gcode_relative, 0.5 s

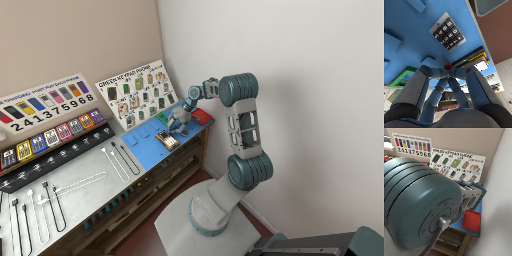R 508 -87 46, 16 55 -82, -25 83 51, 7, tips 0 -14 157, 15 0 159, 0 12 157, -12 0 157. Base. Camera 5 118 667, 54 -37 -76, -57 -82 0

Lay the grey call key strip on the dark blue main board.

G91 G1 X-25.3 Y32.9 Z24.6 A-9.5 B-2.8 C23.6 S3.8
